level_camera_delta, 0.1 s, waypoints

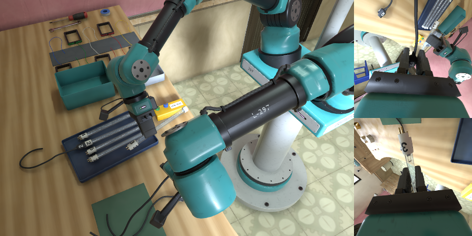R -85 649 497, 31 82 -47, -40 56 72, 13. L -2 567 320, -25 77 59, -64 -59 49, 19. Camera 811, 0 76 65, 100 0 0

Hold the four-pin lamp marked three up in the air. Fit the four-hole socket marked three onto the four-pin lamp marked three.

R541476490487503487487 L457520519535494527481
